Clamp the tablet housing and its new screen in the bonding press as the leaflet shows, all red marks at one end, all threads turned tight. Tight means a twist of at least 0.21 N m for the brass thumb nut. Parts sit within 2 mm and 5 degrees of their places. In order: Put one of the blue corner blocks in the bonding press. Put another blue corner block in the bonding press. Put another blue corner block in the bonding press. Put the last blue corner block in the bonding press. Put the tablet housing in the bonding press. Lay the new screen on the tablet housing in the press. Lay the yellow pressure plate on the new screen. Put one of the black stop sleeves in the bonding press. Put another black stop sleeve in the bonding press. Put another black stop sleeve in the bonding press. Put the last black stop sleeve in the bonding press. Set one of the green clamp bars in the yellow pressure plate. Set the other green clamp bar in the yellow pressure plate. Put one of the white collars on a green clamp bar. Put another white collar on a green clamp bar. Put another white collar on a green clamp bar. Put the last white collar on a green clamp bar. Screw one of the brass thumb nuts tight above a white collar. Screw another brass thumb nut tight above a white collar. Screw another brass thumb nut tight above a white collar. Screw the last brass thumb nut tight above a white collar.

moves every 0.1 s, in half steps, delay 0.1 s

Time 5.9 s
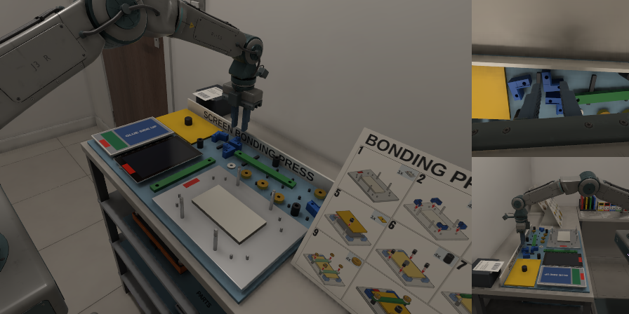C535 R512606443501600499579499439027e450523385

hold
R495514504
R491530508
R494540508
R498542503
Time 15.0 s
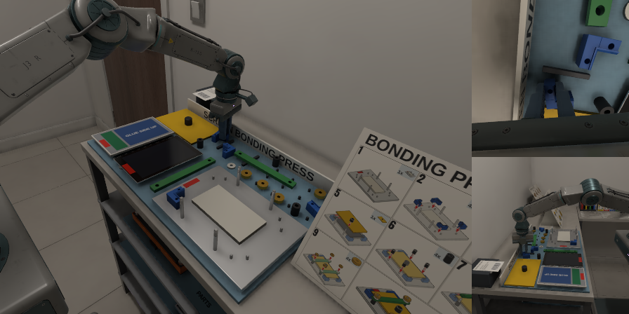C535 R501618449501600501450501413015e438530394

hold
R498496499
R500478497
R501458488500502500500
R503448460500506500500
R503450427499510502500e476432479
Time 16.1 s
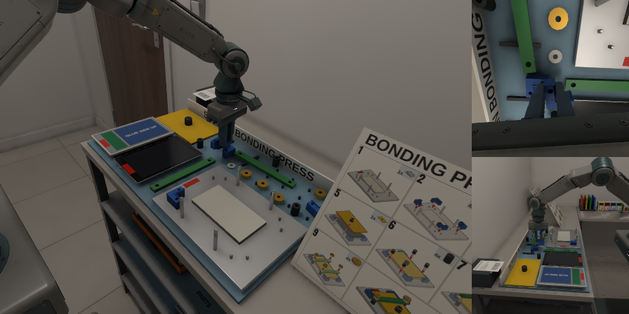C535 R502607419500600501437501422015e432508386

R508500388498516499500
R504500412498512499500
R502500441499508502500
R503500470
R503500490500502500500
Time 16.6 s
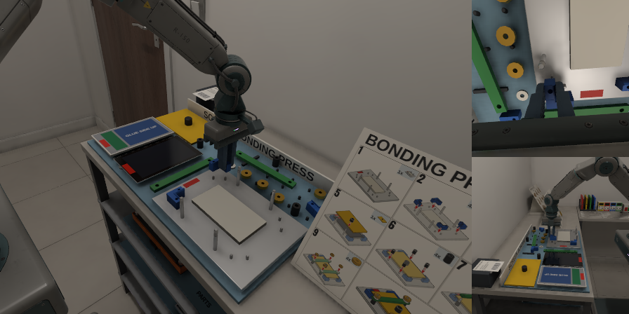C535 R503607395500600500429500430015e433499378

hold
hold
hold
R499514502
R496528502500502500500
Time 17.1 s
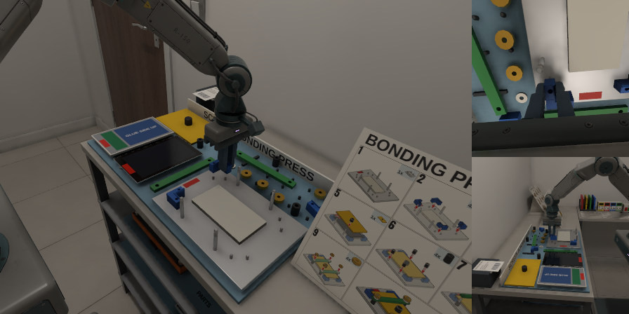C535 R504607395500600501428501430015e433498377

R499528502
R500520500
R500516500
R500516500
R500510500
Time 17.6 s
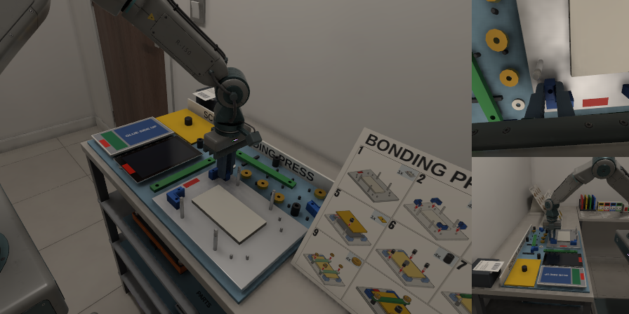C535 R503614395500600500428501431015e435501379

hold
hold
R500500500500500500512
hold
hold
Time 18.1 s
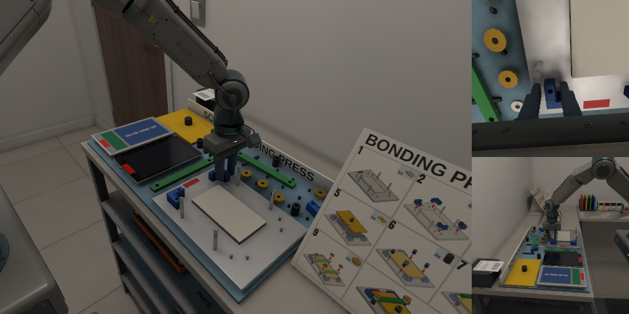C535 R503615395500600501428501431027e435502380

hold
R500490500
R500470503
R499460522
R498466552
R499484580500498500500
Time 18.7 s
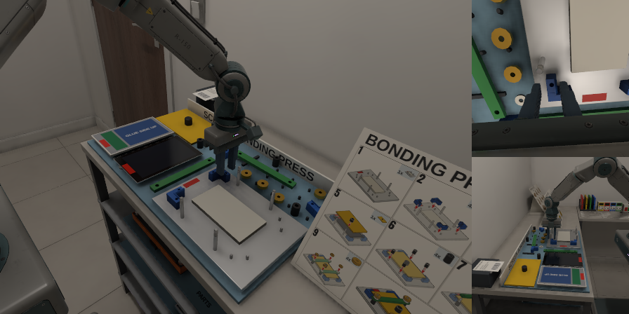C535 R503609397501600501428501431027e433500379

R500498598
R499506610500498500500
R498510612
R498508594
R501504568
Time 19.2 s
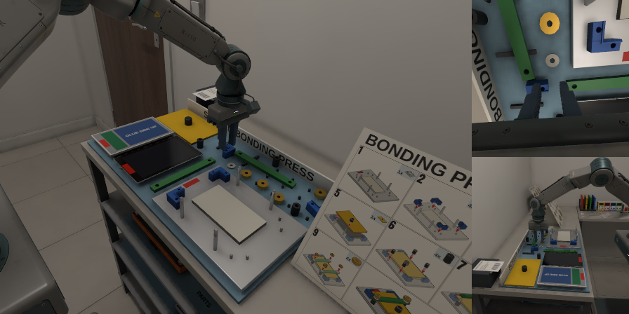C535 R503608423500600500429500430027e433511387

R502502540
R501502516
R500500503500498500500
hold
R500500500
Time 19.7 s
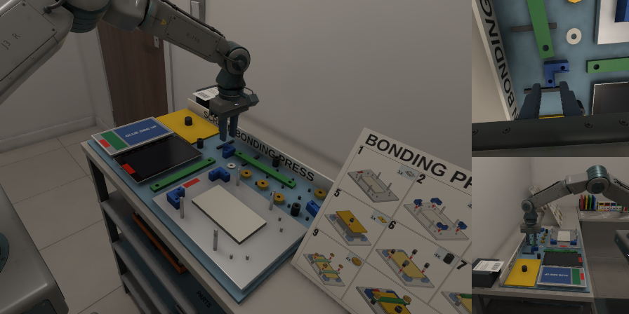C535 R503609433500600500429500429027e434517390

R500510500e495510506
R500526500501502498500
R500540500
R500542500
R501530498
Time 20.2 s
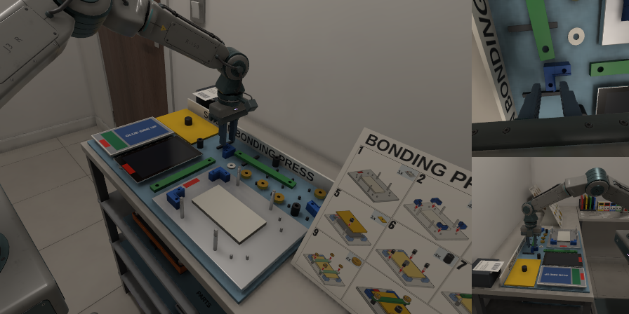C535 R503614434501600501429501430027e434520392

hold
R500502500
hold
hold
R500500500500500500473
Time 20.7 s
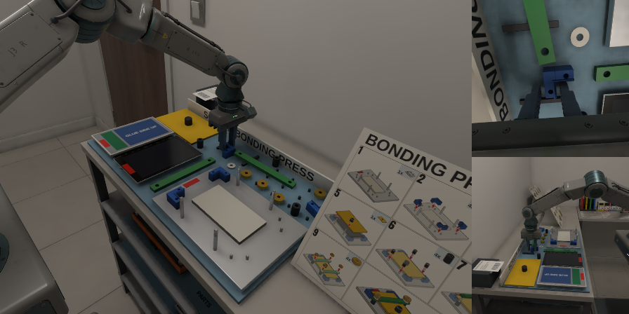C535 R503618434501600501429501430027e434522392

hold
hold
hold
R500486497
R503462492
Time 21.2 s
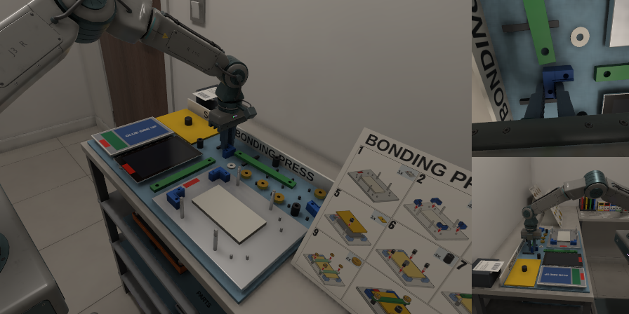C535 R503618434501600501429501430015e434522392

R512442474
R527434442
R538436414
R545446398
R547460400
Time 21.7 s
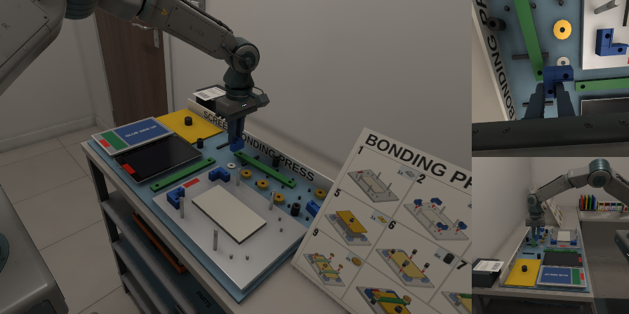C535 R509603419501600501429502430015e435510386

R543470407499500502500
R542480409e525480471
R545492398e530484470
R551500390e540486465
R553500385e545490461
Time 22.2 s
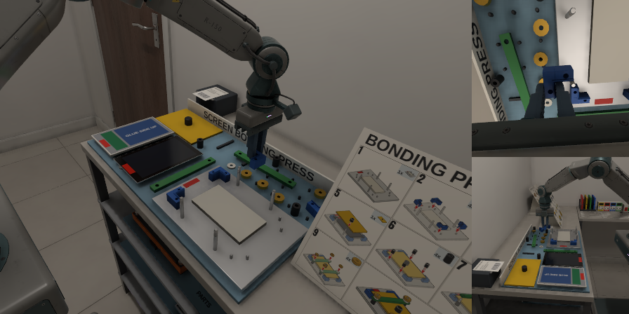C535 R522597392501600501429501430015e442502376

R552500389
R549500396
R538508418
R522522449
R511538476
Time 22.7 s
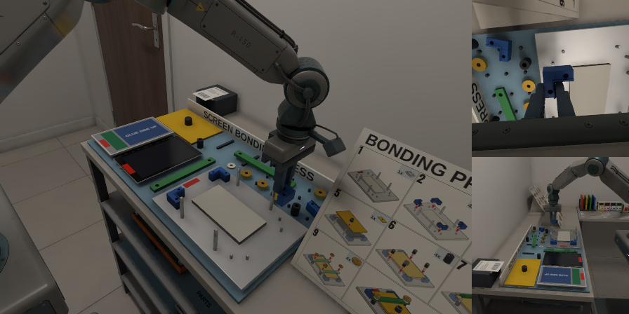C535 R534598365500600501429501430015e454500365

R507550488
R503542492
R501520496
hold
hold
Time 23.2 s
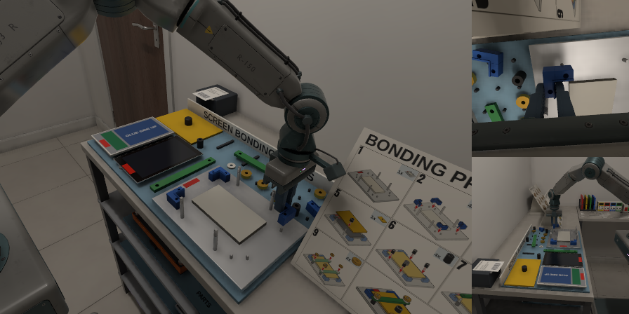C535 R535607362501600500429501430015e458505365

R500514500
R500528500500498500500
R500530500
R500520500
R500516500
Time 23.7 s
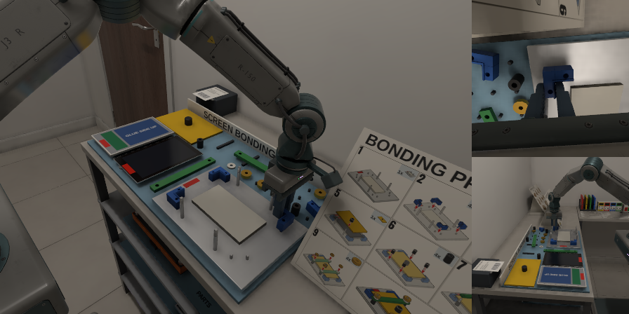C535 R535612362501600500429501429015e460507365

R500516500
hold
hold
hold
R500500500502500501512
hold
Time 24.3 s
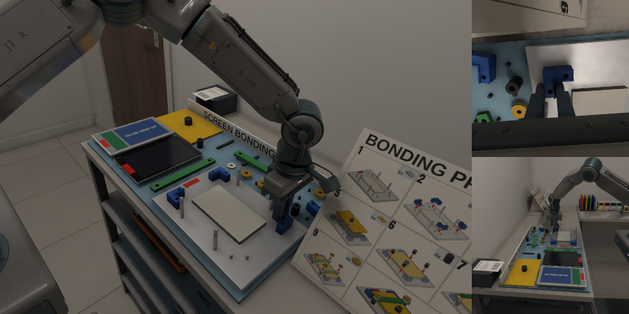C535 R535615362501600500429501429015e461508366

hold
hold
R500498500
R502482501
R506464505498504499500e487492507
R527464518494512495500
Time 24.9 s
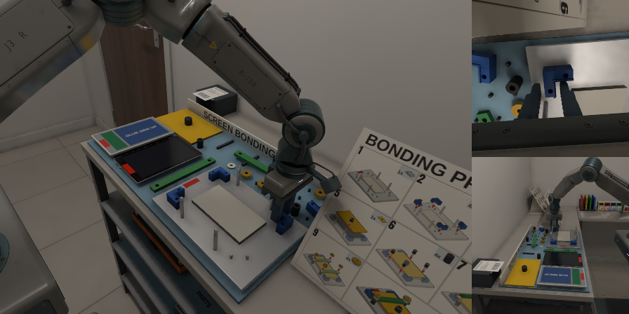C535 R535613363500600501429501429027e461507365

R552476535489520494500
R570494546486526492500
R578506550486528489500
R564510544490524490500
R545508530493518492500
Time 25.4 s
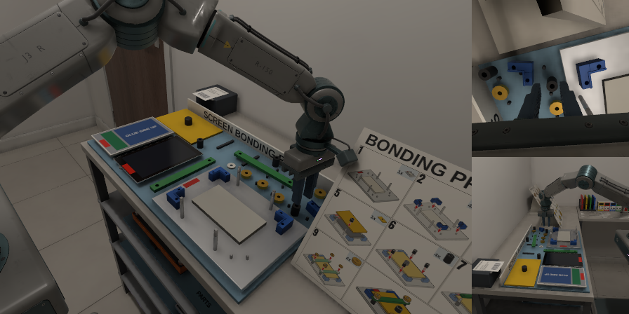C535 R549608372506599491417499444027e464519372

R523504513
R506500505498502499500
hold
hold
R501518496501502498500
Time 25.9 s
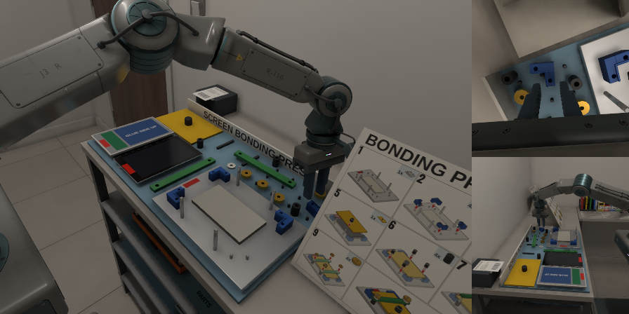C535 R555609376508599486413500451027e467527372

R502536494
R505542494
R504536495
R502520497
R500506500
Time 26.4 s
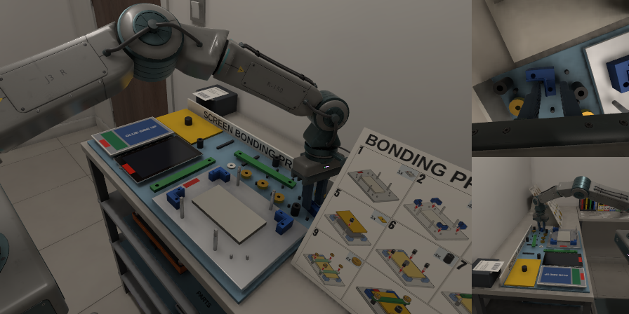C535 R556617375508599487412501452027e469531373

hold
hold
R498500499500500500473
hold
hold
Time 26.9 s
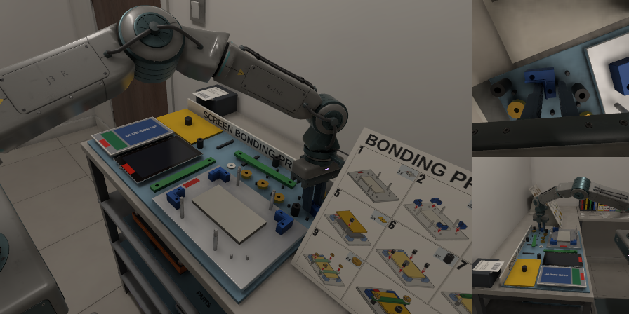C535 R556618375508599487412501452015e469531373

hold
R501496498
R501478498
R495458496
R476446482500496500500
R457444464500492500500e455432506
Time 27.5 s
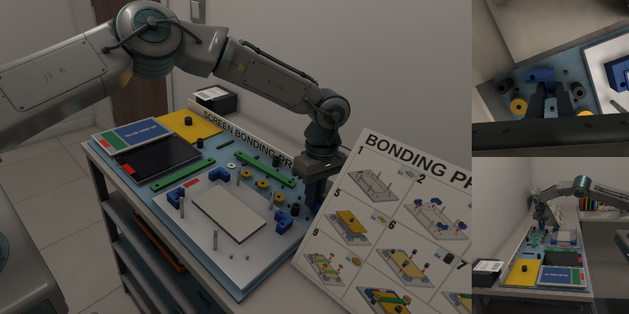C535 R556614374508599487412501452015e468528372

R438458450500490500500
R425478440499488502500
R417494431499486502500
R412500428499486502500
R409502428499486502500
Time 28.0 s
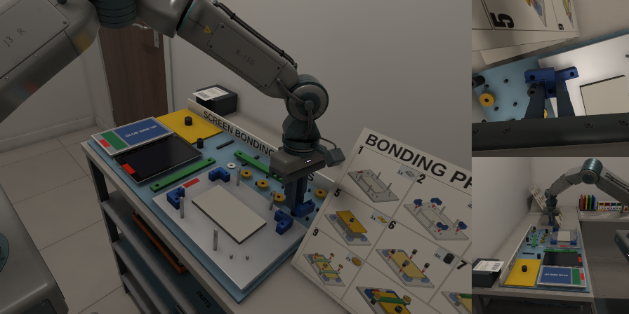C535 R539605360510599488418501443015e454507372

R412502428499486502500
R412506428500486500500
R417510431500486500500e469450461
R435510447499488502500
R457508464499492502500
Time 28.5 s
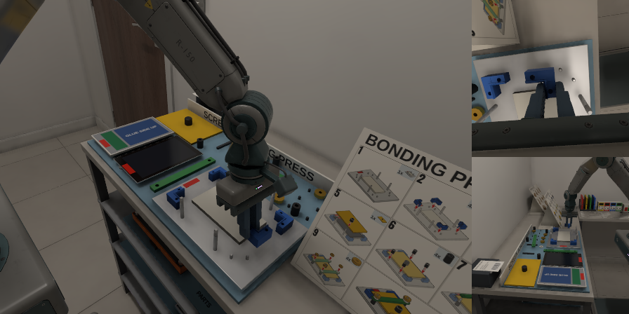C535 R515606341512599490426502433015e444490362

R479504481
hold
R500500500
hold
R500502500
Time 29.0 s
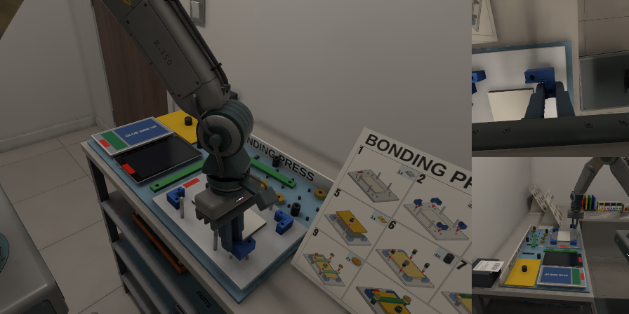C535 R509607336511599489429501430015e442487359

R501514498
R501528498500502500500
R503528500
R502520501
R500516500
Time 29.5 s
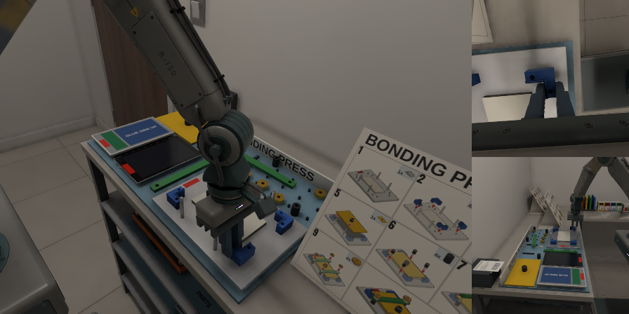C535 R509612336511599489428500431015e445489359

R500516500
hold
R500502500
hold
hold
R500502500500500500510
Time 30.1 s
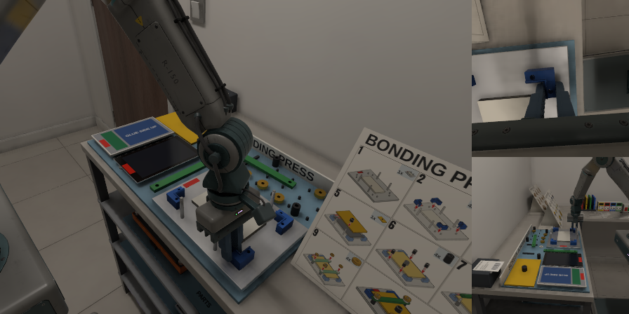C535 R509615336511599489428501431015e447491359

R500502500500500500508
hold
hold
R500488500
R500466500
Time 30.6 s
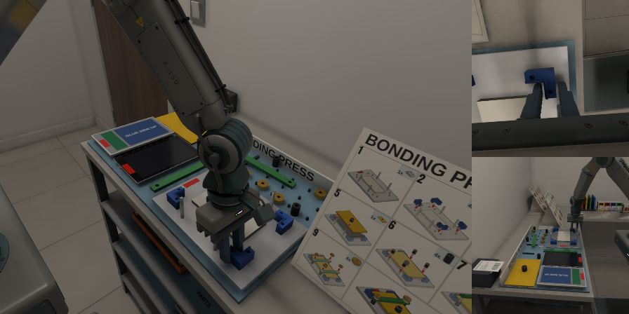C535 R509615336511599489428500431023e447491359

R498444503500498500500
R496428509501494498500
R487436530504478495500
R473460562509454489500
R461486591511436483500
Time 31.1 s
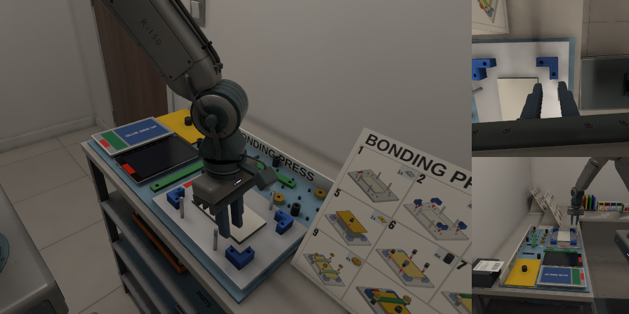C535 R507600341515599493437504422023e436482356

R453500608510424480500
R453506605508426476500
R458506591504436475500
R464504580503444477500
R465506582502446474500
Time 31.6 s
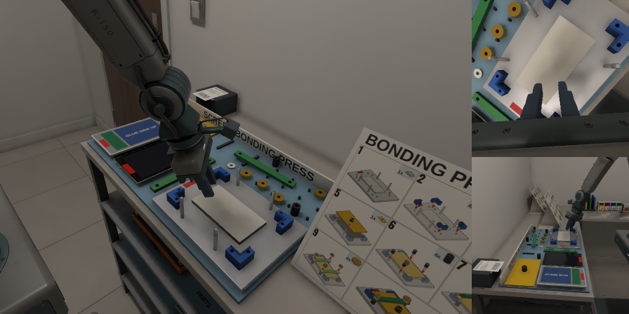C535 R495600368533593515499516401023e428473343

R465504582500444470500
R460502588497442468500
R453504600495438461500
R451506611494436452500
R448506614490436447500
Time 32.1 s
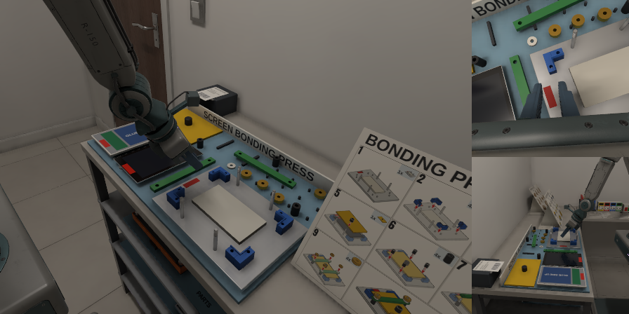C535 R484601392548581534555503416023e432474340

R448504614485438443500e481534584
R448502614483442439500
R448504611482446438500
R448502611480450434500
R448502611478454430500
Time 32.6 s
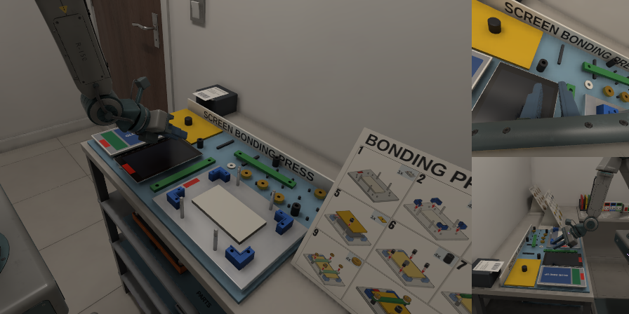C535 R470602424562557554579453460023e426484364

R446502610476460429500
R446502610476464426500
R447502608474470425500
R449504602475476428500e421580563
R458502581479484441500e440568545
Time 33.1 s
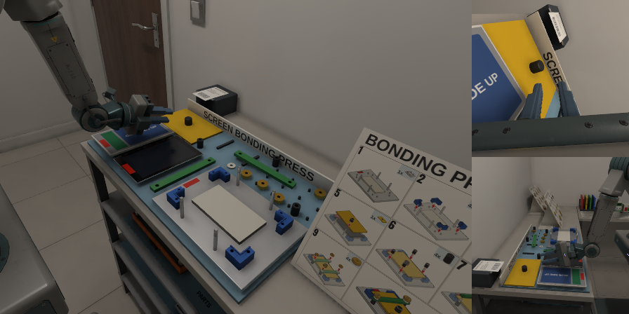C535 R456603454570526567535406499023e405502387

R473502555486492459500
R488500526493496480500
R497500508498498493500
hold
hold
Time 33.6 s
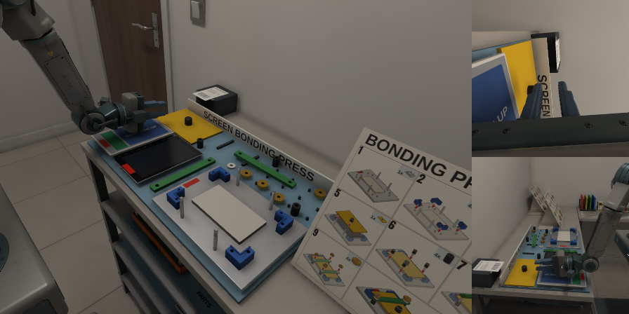C535 R450603464571514569510401510023e395513394

hold
hold
hold
R501500498
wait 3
B497500500
B488500500
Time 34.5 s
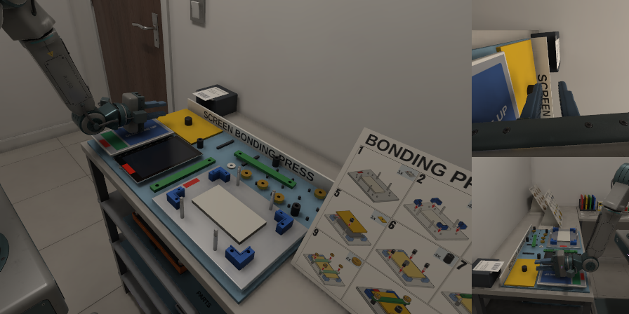C535 R450603464571514569510401510023e395513394

B474500500
B461500500
B451500500
B444500500
B440500500
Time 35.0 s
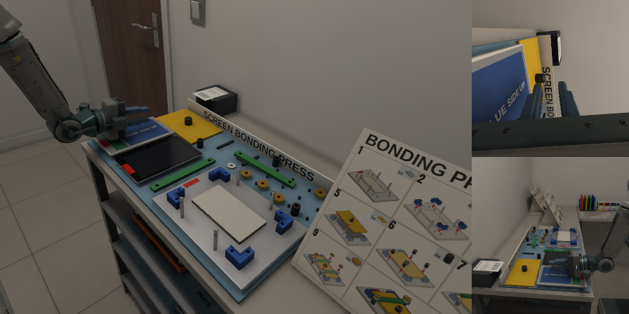C535 R438604450571514569510401510023e385513383

B439500500
B440500500
B445500500
B452500500
B462500500
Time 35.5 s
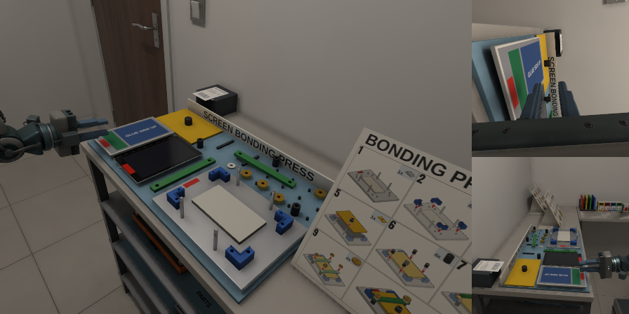C535 R415603427571514569510401510023e362513359

B475500499
B488500499
hold
hold
hold
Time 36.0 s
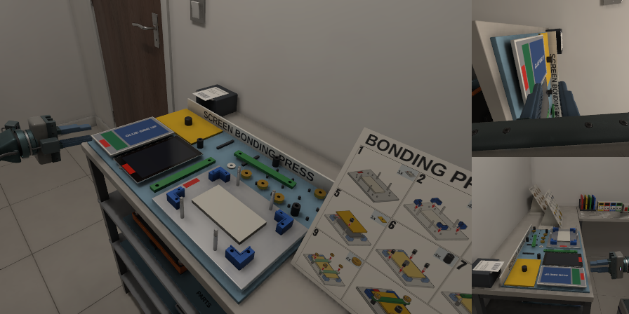C535 R409603420571514569510401510023e354513350

hold
R501518506502500497533
R502536511505500494500
R505538516506500495500
R509528514505500496500
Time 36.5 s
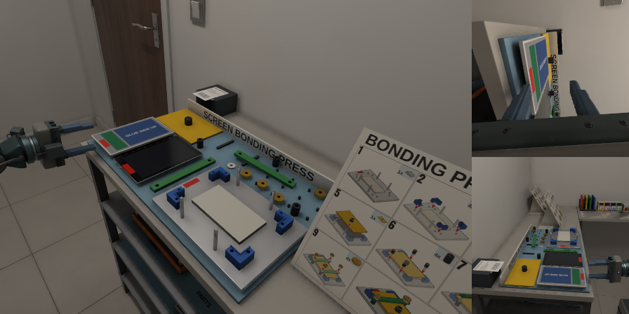C535 R410609422571510569507401508056e354518353

R515516514502500497500
R516504515
R516500515
R516500515
R508500509
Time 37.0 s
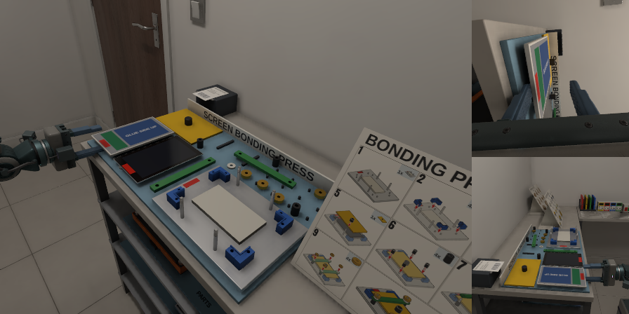C535 R414611426572508569505400506056e355525356

hold
R500500500
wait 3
R500500500500500500460
R500500500500500500460
R500500500500500500460
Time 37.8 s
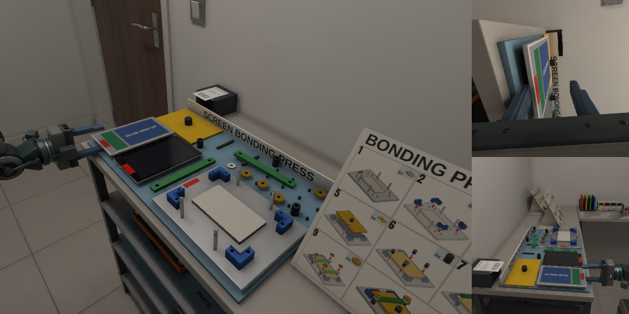C535 R415611427571508570505400506054e356525356

R501498498500500500477
hold
hold
R500484500
R500462500
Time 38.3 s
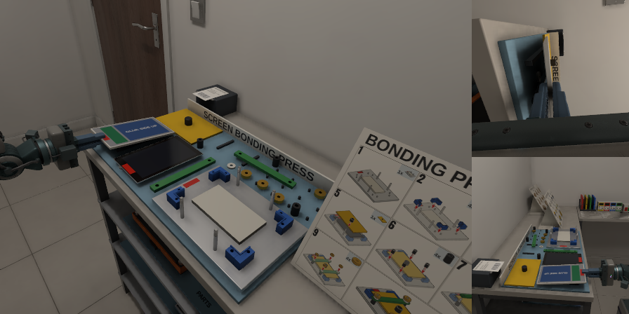C535 R415611427571509569506400506007e356525356

R502436497503502500500
R510420490503508500500
R528426476500522500500
R551452456499540502500
R570476445499552502500
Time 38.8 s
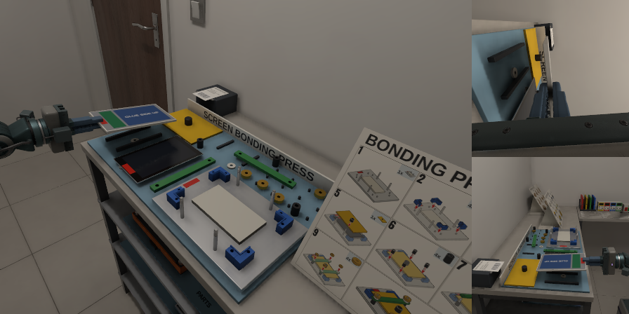C535 R418596424577510563508401506007e356512350

R578486444500556500500e525506504
R584488443500558503500
R590488441501558506500
R596484443501558506500
R601482444501558506500
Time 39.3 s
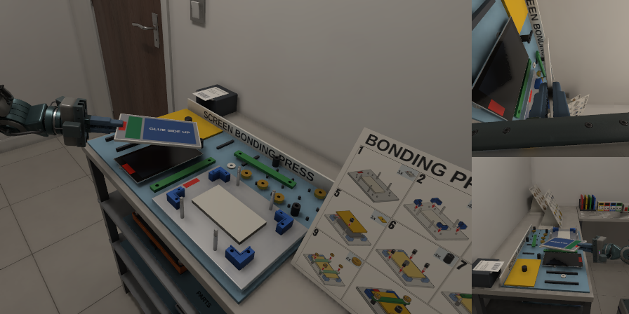C535 R439591408598515515515401502007e363512350

R606480443501558508500
R612476442503558510500
R614474443504556511500
R611474444507552510500
R607476446507548508500
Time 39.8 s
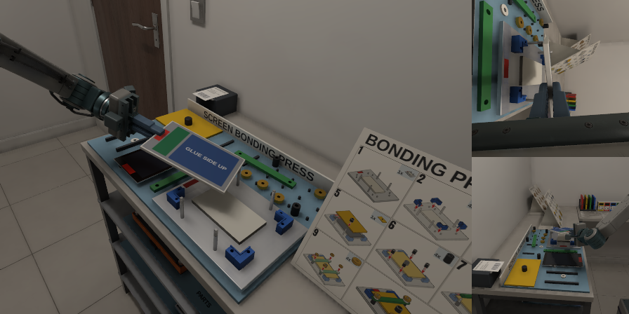C535 R468586392588527461524404489007e385520350

R602480449505544506500
R578500461505534504500
R545526477503520500500
R519532492501508498500
R506518499
